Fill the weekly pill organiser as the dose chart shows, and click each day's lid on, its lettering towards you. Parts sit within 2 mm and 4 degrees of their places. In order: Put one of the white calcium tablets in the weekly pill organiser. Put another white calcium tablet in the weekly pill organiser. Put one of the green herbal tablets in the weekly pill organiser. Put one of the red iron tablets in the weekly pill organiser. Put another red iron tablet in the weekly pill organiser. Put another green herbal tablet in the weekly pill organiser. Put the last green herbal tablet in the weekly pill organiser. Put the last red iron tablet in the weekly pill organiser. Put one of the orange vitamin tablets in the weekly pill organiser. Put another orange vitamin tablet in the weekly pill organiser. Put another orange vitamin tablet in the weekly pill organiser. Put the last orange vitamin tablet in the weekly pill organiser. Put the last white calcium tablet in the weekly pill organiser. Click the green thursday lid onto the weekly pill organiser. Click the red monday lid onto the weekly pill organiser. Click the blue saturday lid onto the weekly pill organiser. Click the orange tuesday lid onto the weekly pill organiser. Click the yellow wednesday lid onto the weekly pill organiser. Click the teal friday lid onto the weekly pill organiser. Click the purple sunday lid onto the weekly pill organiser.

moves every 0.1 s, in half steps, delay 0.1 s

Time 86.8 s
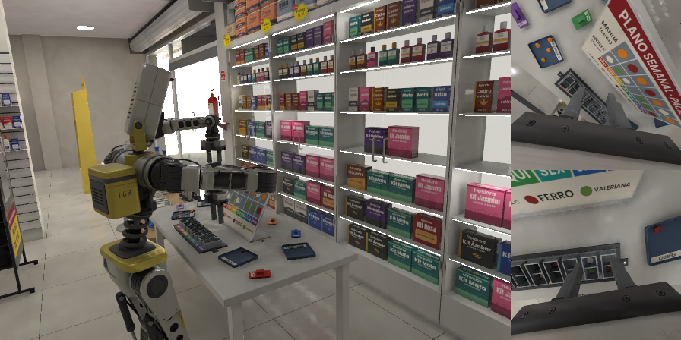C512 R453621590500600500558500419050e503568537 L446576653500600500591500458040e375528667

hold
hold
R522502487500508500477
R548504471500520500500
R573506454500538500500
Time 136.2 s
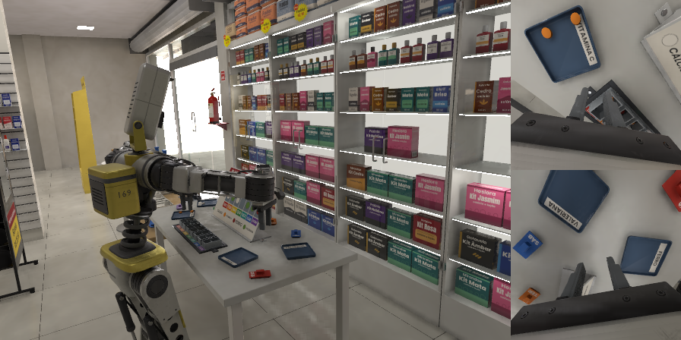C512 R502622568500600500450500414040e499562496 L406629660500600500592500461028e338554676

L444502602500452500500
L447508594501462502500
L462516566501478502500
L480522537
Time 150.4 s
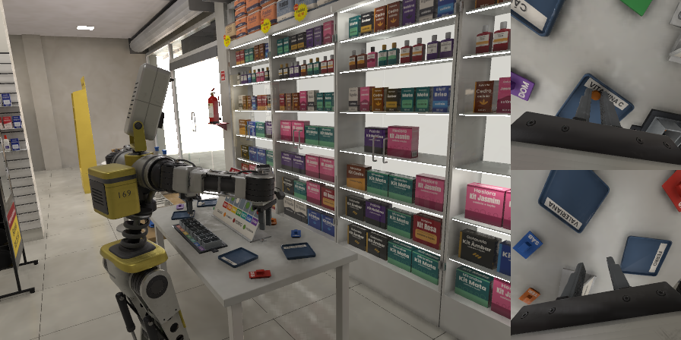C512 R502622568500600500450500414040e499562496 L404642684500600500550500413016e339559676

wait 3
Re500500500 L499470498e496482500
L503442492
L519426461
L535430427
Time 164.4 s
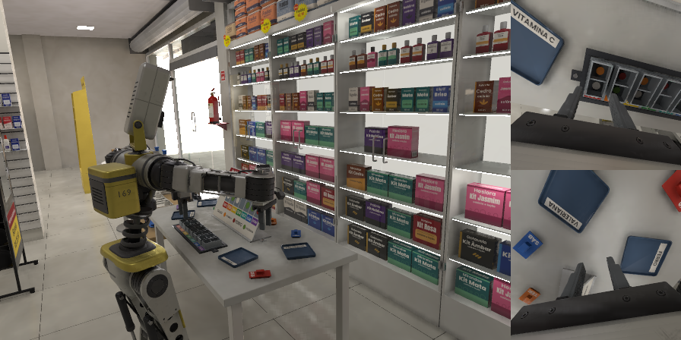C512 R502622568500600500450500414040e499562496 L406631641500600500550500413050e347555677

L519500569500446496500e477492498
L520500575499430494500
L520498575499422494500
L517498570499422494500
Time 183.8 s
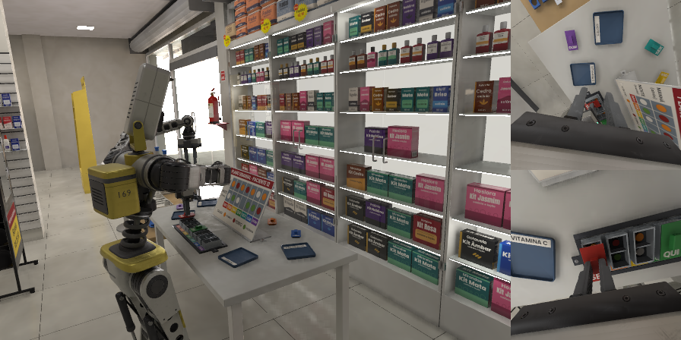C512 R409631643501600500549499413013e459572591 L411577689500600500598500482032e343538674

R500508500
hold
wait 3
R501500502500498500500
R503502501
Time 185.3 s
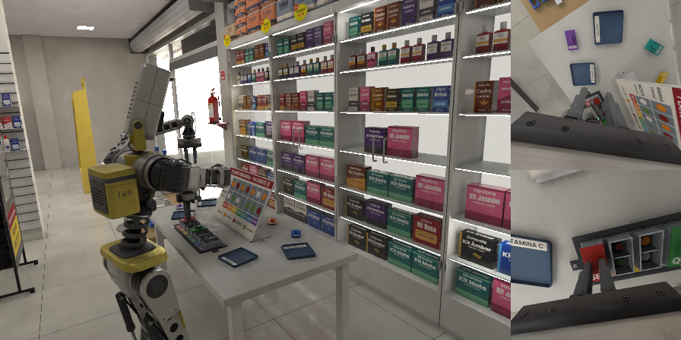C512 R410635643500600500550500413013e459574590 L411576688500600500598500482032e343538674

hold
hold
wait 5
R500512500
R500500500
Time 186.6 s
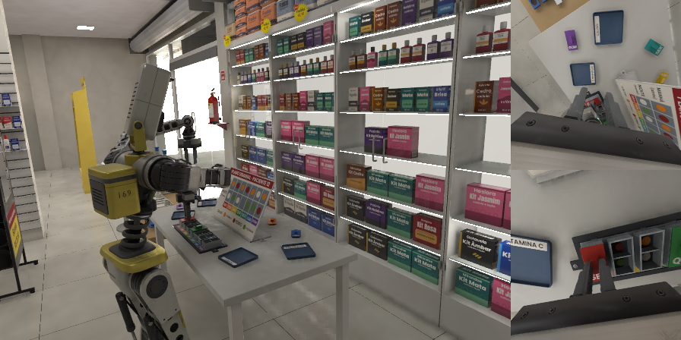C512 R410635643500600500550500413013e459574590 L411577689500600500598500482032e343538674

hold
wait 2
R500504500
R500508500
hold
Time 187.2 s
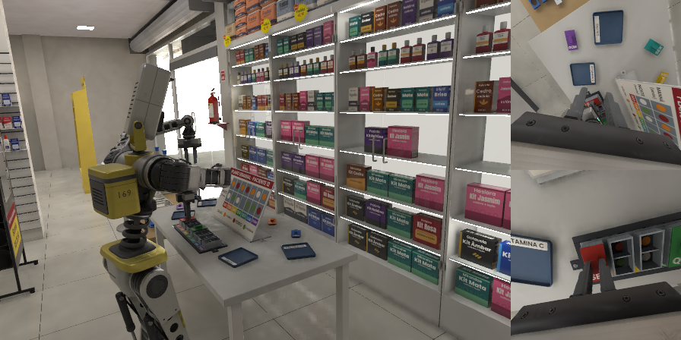C512 R410635643500600501550500413013e459574590 L411576689500600500598500482032e343538674

R500504500500500500519
hold
hold
hold
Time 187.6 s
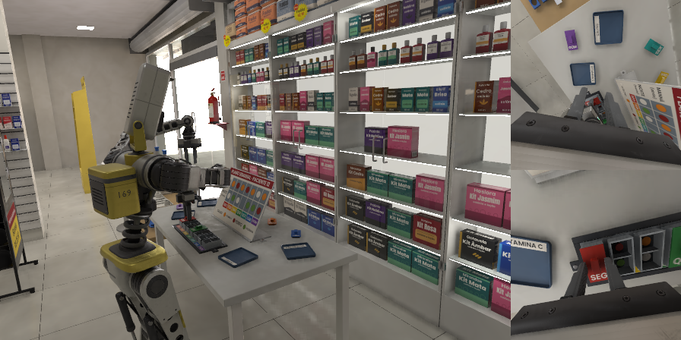C512 R410635643500600500550500413032e459574590 L411577689500600500598500482032e343538674

R499498498
R500482500
R500466500
R500464500
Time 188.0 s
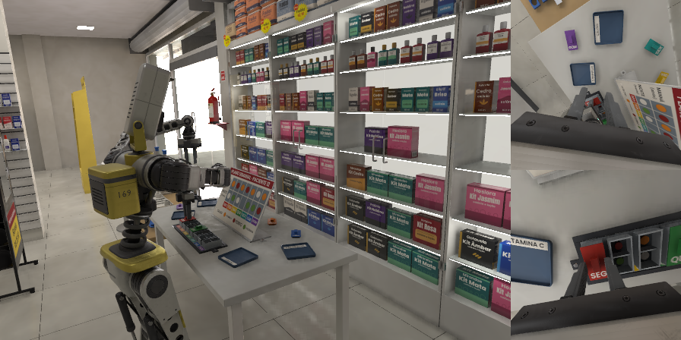C512 R410633643500600500550500413032e459574590 L411577689500600500598500482032e343538674

R500470500
R500482500
hold
hold
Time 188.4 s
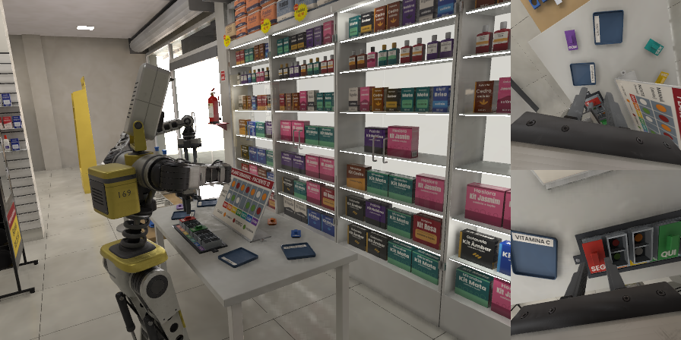C512 R410628643500600500550500413032e459571591 L411577689500600500598500482032e343538674

hold
R522486491500506500500
R546470479500512500500e546494479
R572454466500524500500
R588444458500534500500
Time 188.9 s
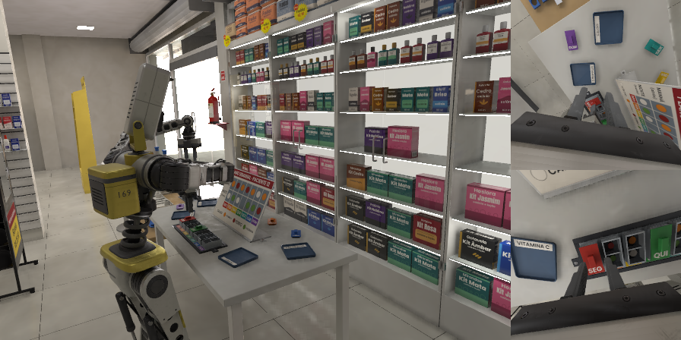C512 R414625641500600500546500411032e464570589 L411577689500600500598500482032e343538674

R598436455500542500500
R599434452498546501500
R601432451498550501500
R602432453498554501500e566456431
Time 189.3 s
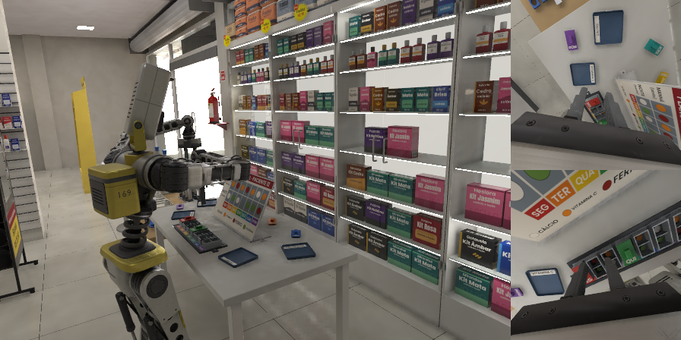C512 R434612632500600500519500402032e482564577 L411577689500600500598500482032e343538674

R602434453499558498500e560448427
R601434451499558498500e550450426
R599434452498560501500e543440420
R599434452498560501500e534444420
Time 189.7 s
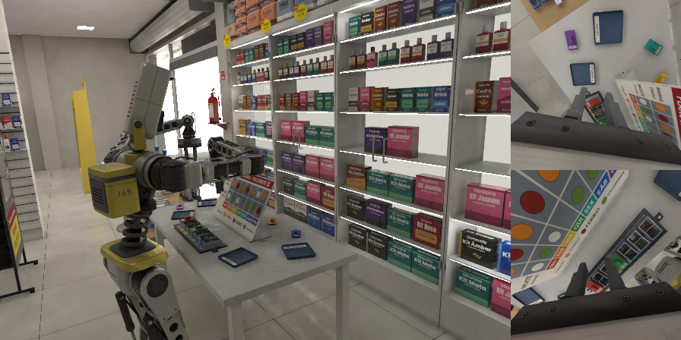C512 R456597621500600501477501403032e495555561 L411576689500600500598500482032e342538674

R600432454500560500500e525450425
R602436453499562498500e519454426
R606442458497562499500e511458434
R611448462498560501500e505460439
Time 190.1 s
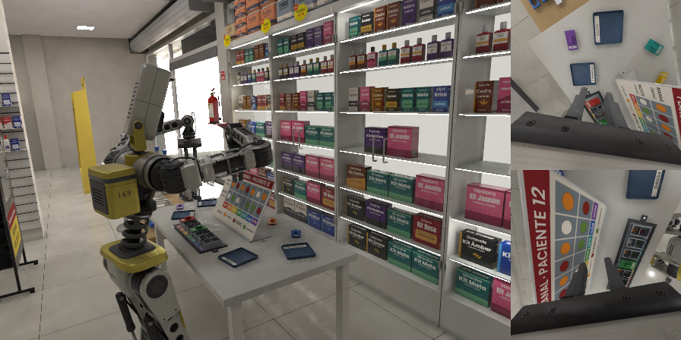C512 R478583611500600500436500423032e500543544 L411576689500600500598500482032e343538674

R617460470500558500500e502470459
R622472479499556498500e500484478
R627484490499554498500e499494498
R628494496499552498500
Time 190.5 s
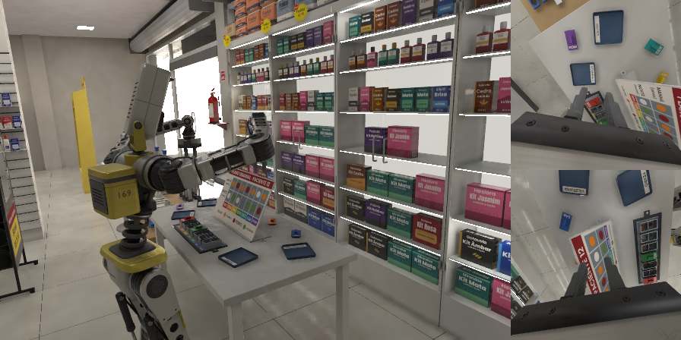C512 R503574604499600500410499457032e501537535 L411576689500600500598500482032e343538674

R628506500499550498500
R624520502499546498500
R611550502499540498500
R589582502499534498500
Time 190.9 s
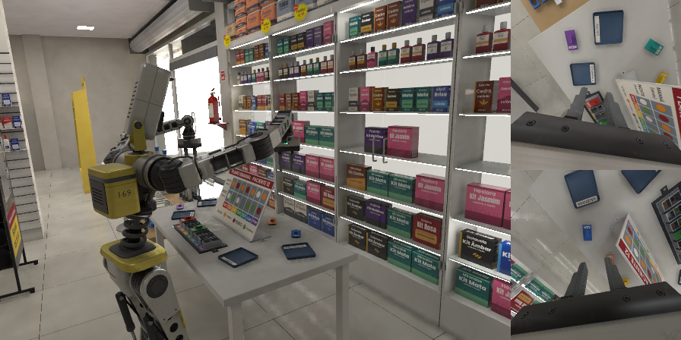C512 R530574603499600500400499494032e500538541 L411577689500600500598500482032e343538674

R555610502499522498500
R521624501
R498632496
R482630491
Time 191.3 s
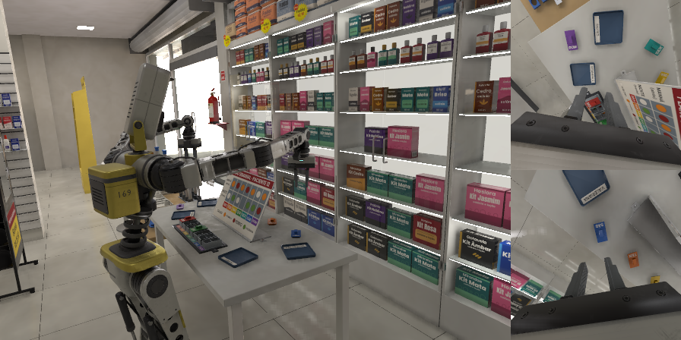C512 R543595603499600499401499512032e501547545 L411577689500600500598500482032e343538674

R468624485
R461612480
R469588482
R484562490
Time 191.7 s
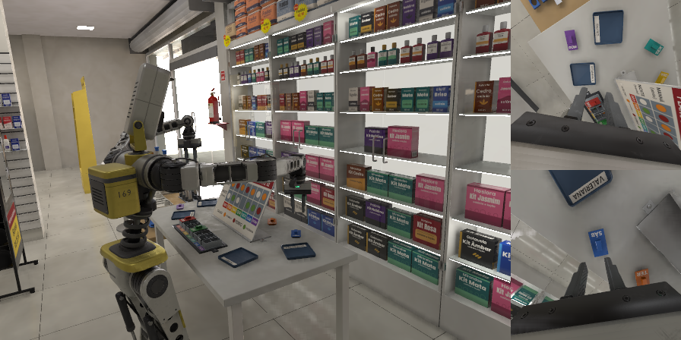C512 R537621600499600500401499511032e503559537 L411577689500600500598500482032e343538674

R495536498
R498518501
R500506500
R500502500
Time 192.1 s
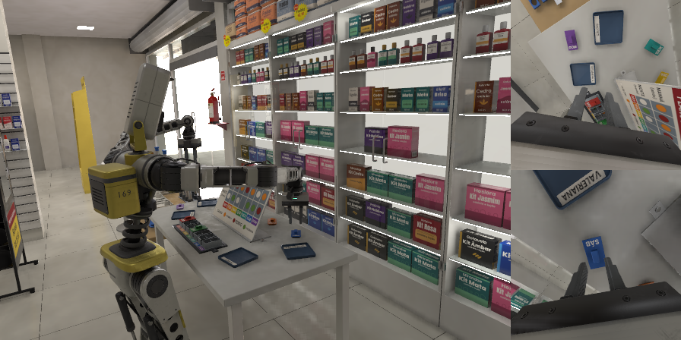C512 R535631599499600500401499511032e503563535 L411577689500600500598500482032e343538674

hold
hold
hold
R500520500
R502540499501500497500
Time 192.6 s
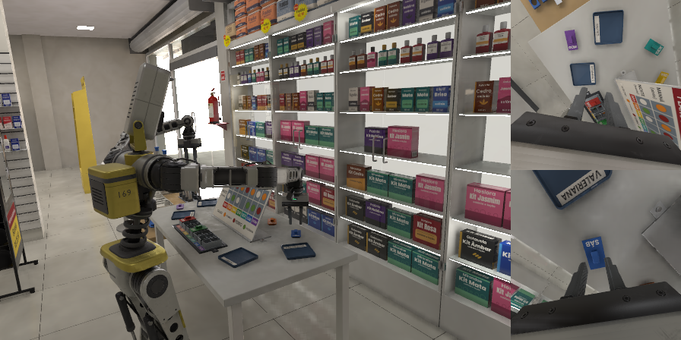C512 R535631599499600500401499511032e503563535 L411577689500600500598500482032e343538674

R501544497
R502532499
R500520500
R500512500
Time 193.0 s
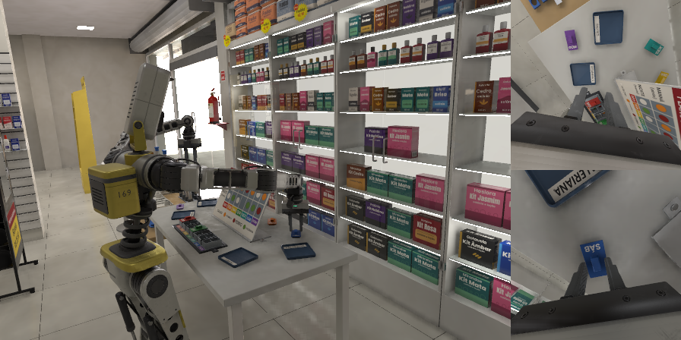C512 R535639599500600500401500511032e503567536 L411577689500600500598500482032e343538674

R500506500
R500502500
hold
R500500500500500500493
hold
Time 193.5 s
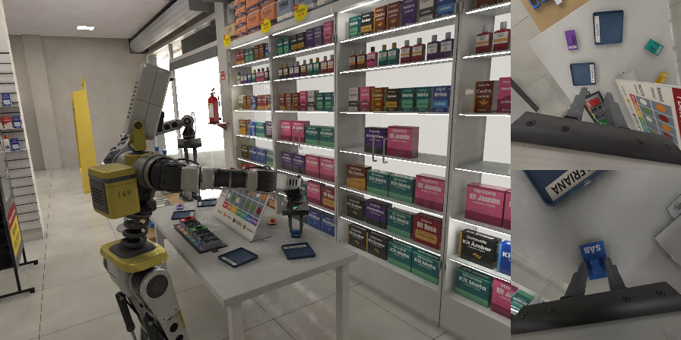C512 R535641599500600500401500511032e503568536 L411577689500600500598500482032e343538674

R500500500500500500493
hold
R500500500500500500493
hold
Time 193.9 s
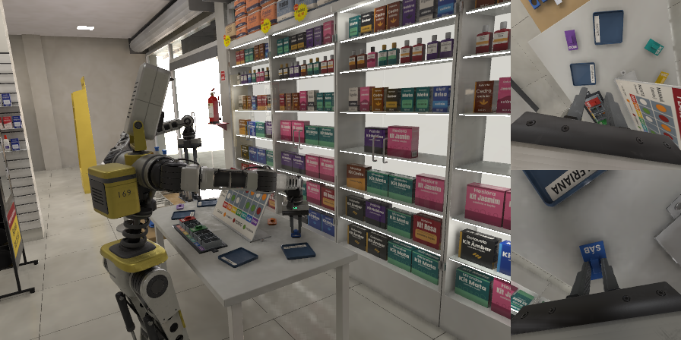C512 R535641599500600500401500511020e503568536 L411577689500600500598500482032e343538674

R500500500500500500495
hold
R500500500500500500495
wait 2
R500470500
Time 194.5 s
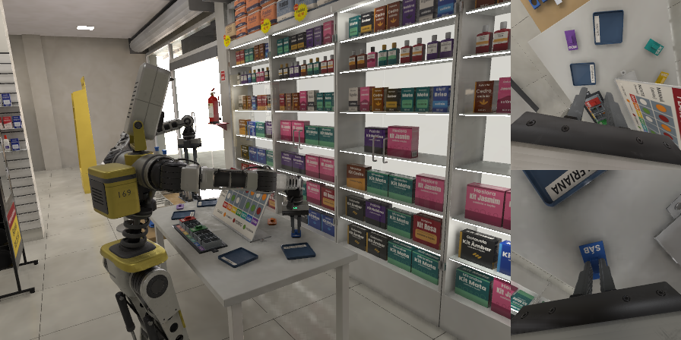C512 R535641599500600500401500511013e503568536 L411577689500600500598500482032e343538674

R501440497
R512412480500506500500
R519406457500510500500
R504434424500518500500
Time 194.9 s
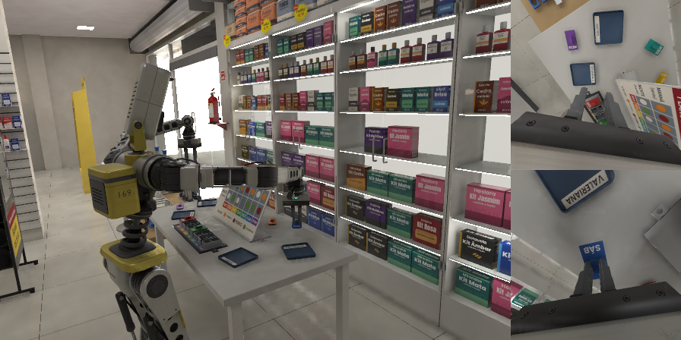C512 R537627596501600500401501514013e504563533 L411577689500600500598500482032e343538674

R475476403498524501500
R437498406498528501500
R402502422501530502500
R381502437501532502500
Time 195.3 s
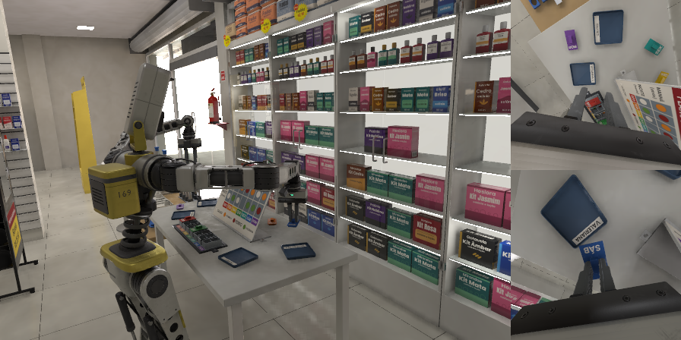C512 R528621577501600500405501531013e504558513 L411577689500600500598500482032e343538674

R375502447498534501500
R371502462498536501500
R368502477499536503500
R365502494499536503500e502498504
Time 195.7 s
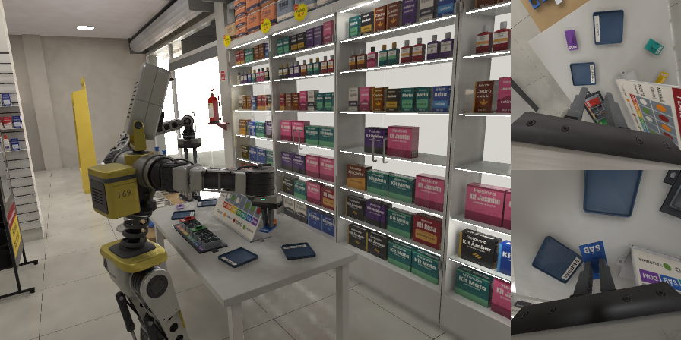C512 R502621567501600500416501554013e499559496 L411577689500600500598500482032e343538674

R365502512501536502500e513496534
R369502533501534502500
R372502549498532501500
R378504559498530501500
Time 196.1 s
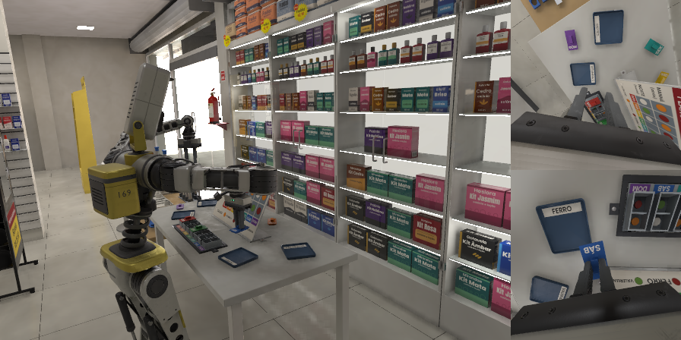C512 R474621571501600500432500573013e501559502 L411576689500600500598500482032e343538674

R380506565501528502500
R385516565501524502500e491520655
R393528563501520502500e474524648
R426542544501512502500
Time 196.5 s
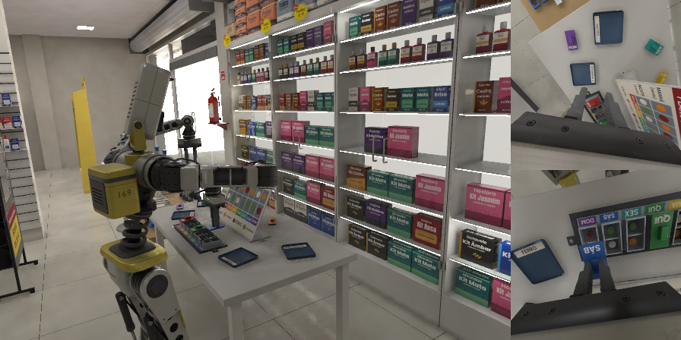C512 R449624585501600499447501585013e504562534 L411576689500600500598500482032e343538674

R462546522
R488536506502502499500
R498520501
R500508500
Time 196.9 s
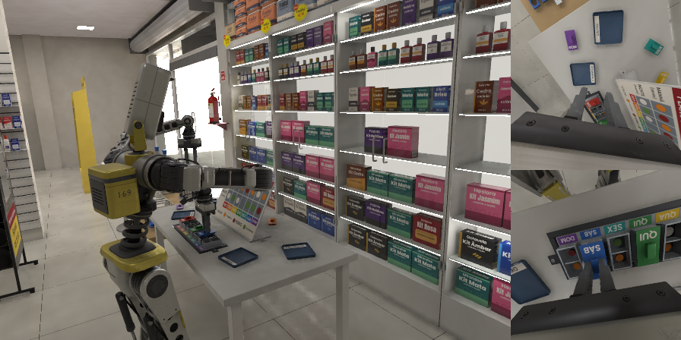C512 R441632589501600500450501587013e499568548 L411576689500600500598500482032e343538674

hold
hold
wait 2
R503500501501500502500
hold
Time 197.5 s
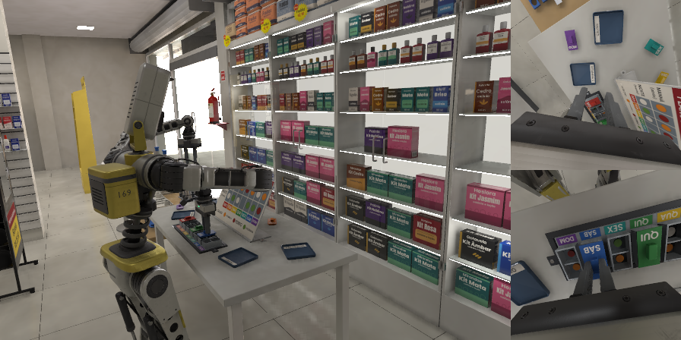C512 R441632589501600500450500587013e499569548 L411577689500600500598500482032e343538674

R502504499
R500508500
R500510500
R500512500
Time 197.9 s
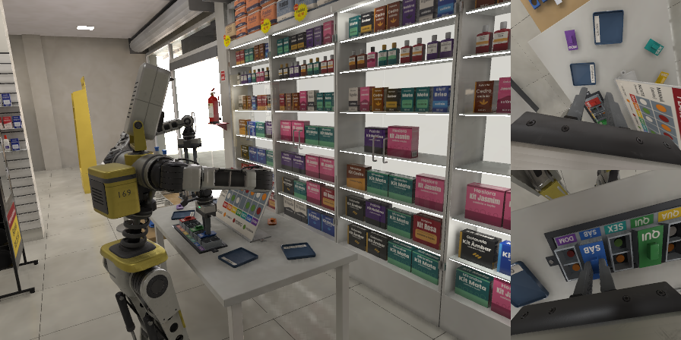C512 R441634589500600500451500587013e500569547 L411577689500600500598500482032e343538674

R500514500
R500514500
R500518500498500501500
R500524500
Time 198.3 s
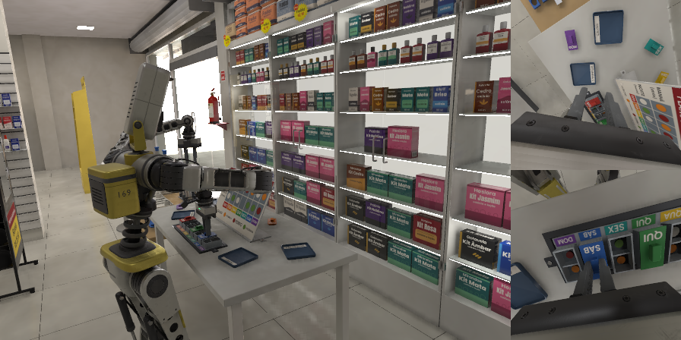C512 R441635589500600501450500587013e499570547 L411576688500600500598500482032e343538674

hold
hold
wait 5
R500510500
R500500500
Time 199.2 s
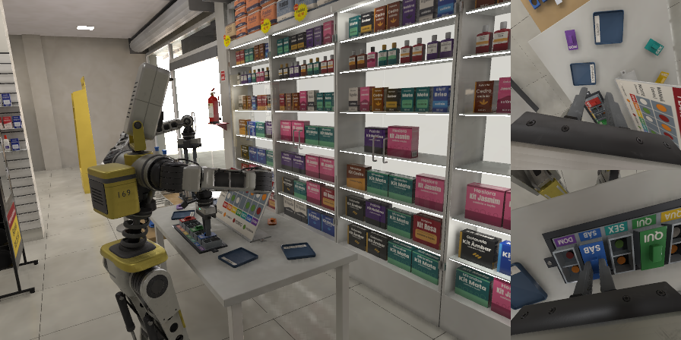C512 R441635589500600500450500587013e499571547 L411576688500600500598500482032e343538674

R500496500
hold
R500496500
hold
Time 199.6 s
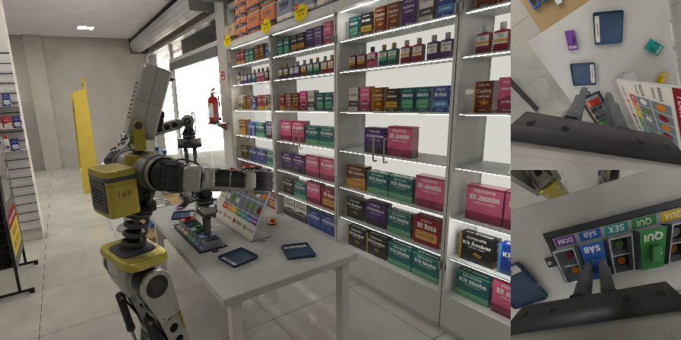C512 R441635589500600500450500587013e499571548 L411576689500600500598500482032e343538674

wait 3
R500504500
R500508500
hold
R500504500500500500519
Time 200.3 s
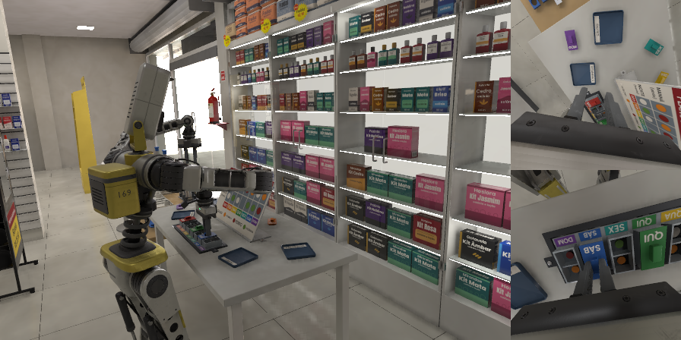C512 R441635589500600500450500587013e499571547 L411576689500600500598500482032e343538674

hold
hold
hold
R499498498
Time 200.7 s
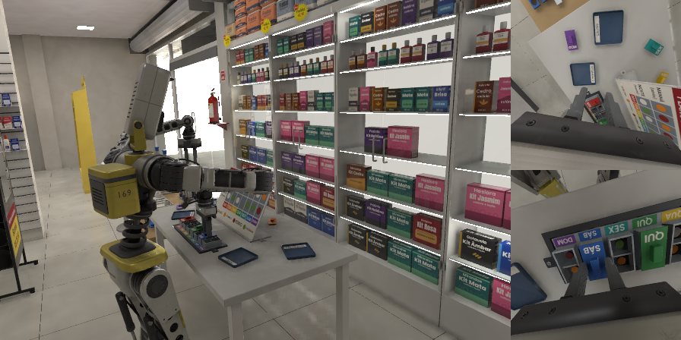C512 R441636589500600500450500587032e499571547 L411577689500600500598500482032e343538674

R500482500
R500466500
R500464500
R500470500
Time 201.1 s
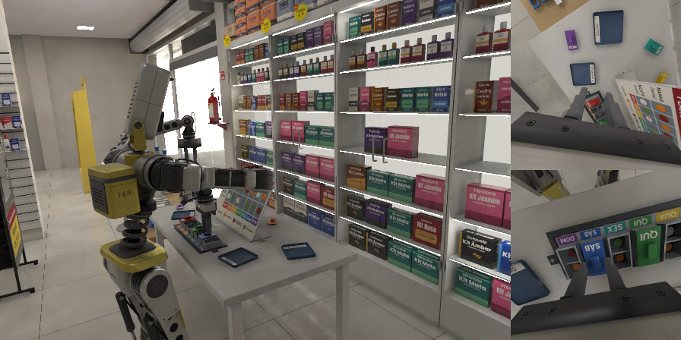C512 R441631589500600500450500587032e500569547 L411577689500600500598500482032e343538674

R500482500
hold
hold
hold
R500488500e503486501
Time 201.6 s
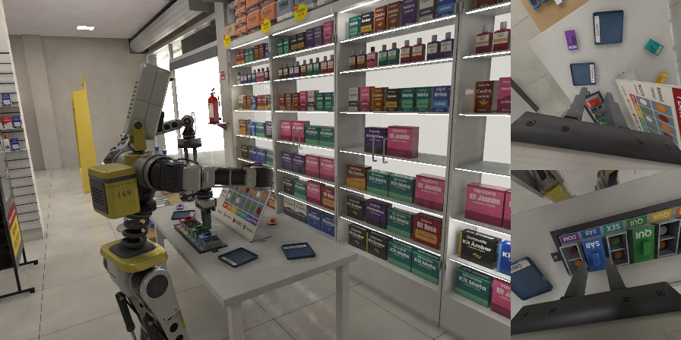C512 R441628589500600500450500587032e500567547 L411577689500600500598500482032e343538674

R500476500
R500470500
R500474500
R500484500
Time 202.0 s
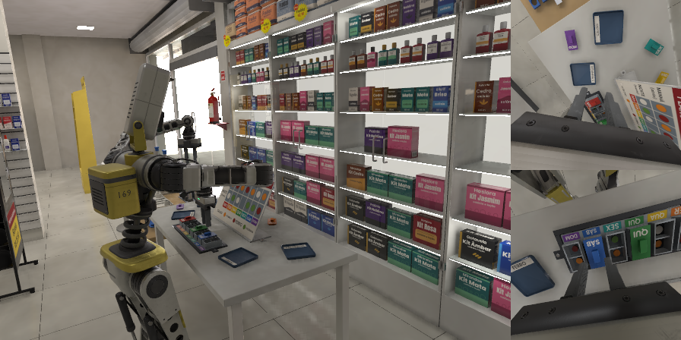C512 R441623589500600500450500587032e500564548 L411577689500600500598500482032e343538674

hold
hold
hold
B498500496
B492500486
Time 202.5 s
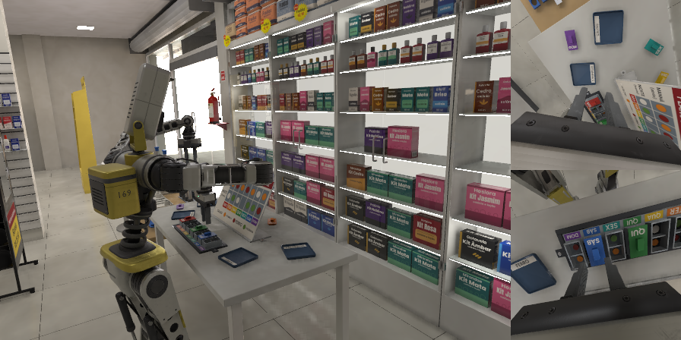C512 R441621589500600500450500587032e500563548 L411576689500600500598500482032e343538674

B483500472
L501498497 B474501458
B467502446
L501500497 B461502437
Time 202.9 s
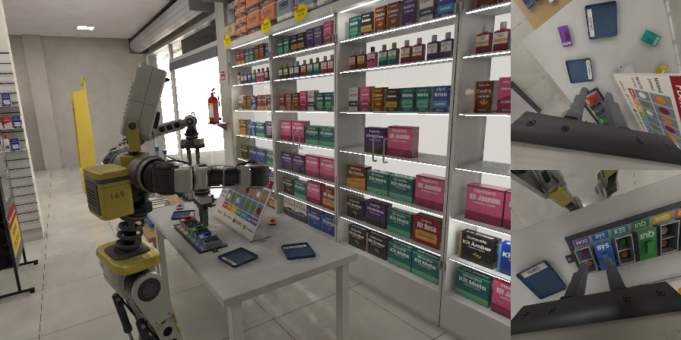C512 R439622580500600500457500590032e495563534 L417577682500600500597500475032e347538672

R499500498 B457502430
B455503427
B456503427
B458503431
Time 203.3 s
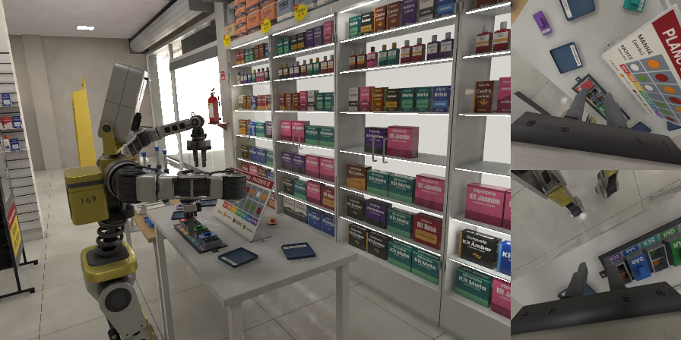C512 R429622557500600500476500597032e475563501 L428577660500600500590500456032e358538666

L501500502 B462503437
B467502446
B475501457
L499502503 B483501471
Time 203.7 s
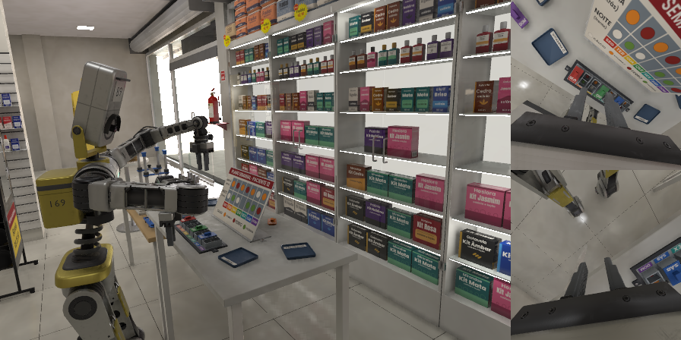C512 R415621537500600500495500600032e450563474 L434576639500600500580500440032e367538658

B492500486
R502500504 L500502504 B499500493
B505500488
B509500477
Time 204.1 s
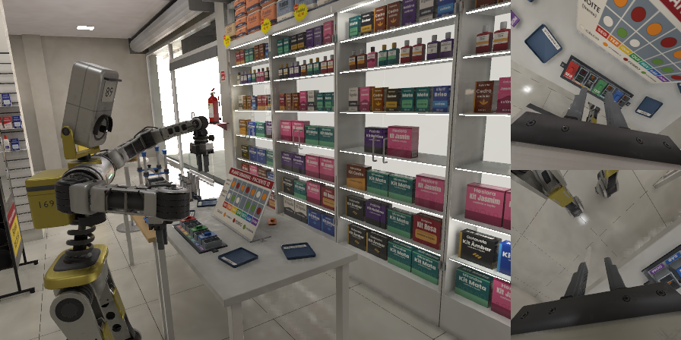C512 R411621532500600500501500600032e442563466 L435577633500600500576500435032e369538655

B513499465
B516499454
L504500498 B520499445
B522499437
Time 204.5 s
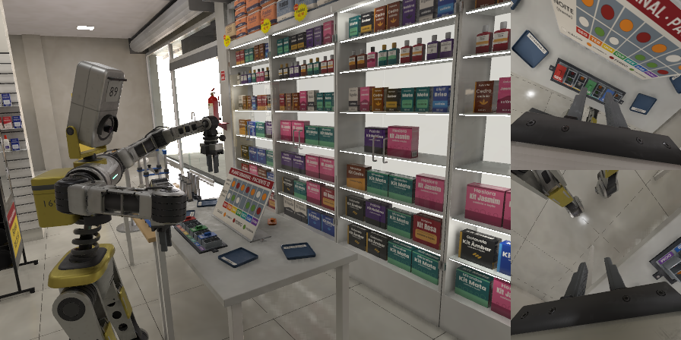C512 R416621527500600500511500599032e440563458 L450577625500600500569500428032e386538653

B525498430
R501500497 L501500497 B526498425
B528498423
B528498422
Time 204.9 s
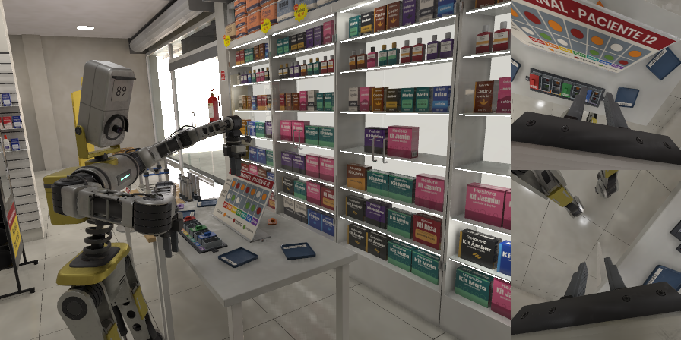C512 R424621513500600500531500595032e433563442 L477577602500600500553500415032e421538643

B528498422
B527498423
B526498427
B524498432
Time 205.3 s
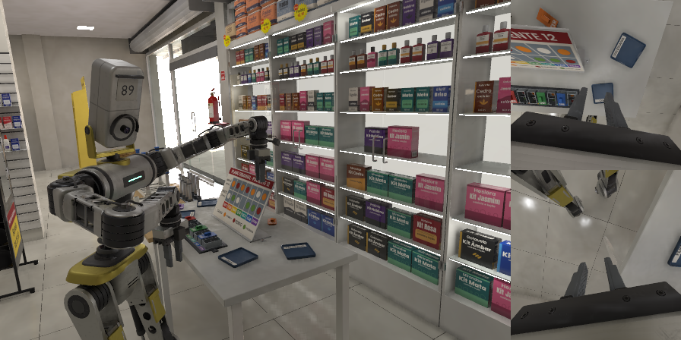C512 R429621496500600500552500585032e422563425 L502577571499600500532500405032e456538624

R498500501 B522499439
B519499448
L499500503 B515500458
B511500468
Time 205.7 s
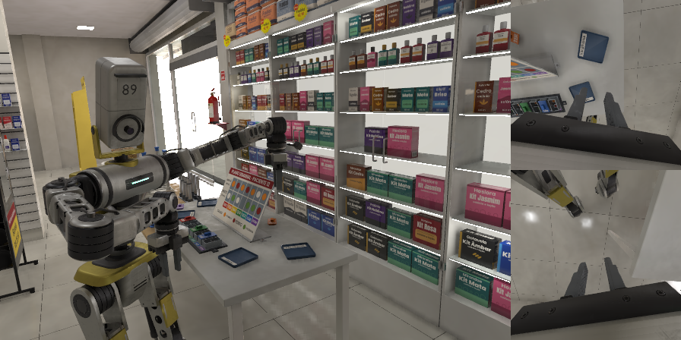C512 R431621483500600500567500574032e410563413 L516577542499600500514500401032e481538602

B507500478
R501500502 L499500503 B503500490
L499500503
hold
